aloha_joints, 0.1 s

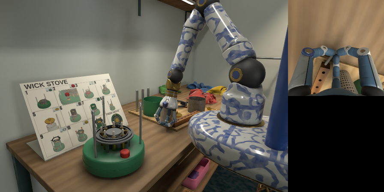R joints 27 33 20 136 15 12 -12, 379 12 29, 5 23 -97, 98 -22 -1, 6, tips 0 -12 133, 11 5 133, -7 5 133. Torso joints 574. Base. Camera -51 717 394, 60 -76 -25, -78 -63 1
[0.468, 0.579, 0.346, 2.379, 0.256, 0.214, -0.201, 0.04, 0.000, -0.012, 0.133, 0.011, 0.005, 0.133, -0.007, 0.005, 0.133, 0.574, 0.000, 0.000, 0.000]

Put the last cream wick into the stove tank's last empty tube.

[0.788, 0.658, 0.559, 2.373, 0.278, 0.247, -0.377, 0.00, 0.000, -0.009, 0.131, 0.006, 0.002, 0.128, -0.005, 0.001, 0.131, 0.574, 0.000, 0.000, 0.000]
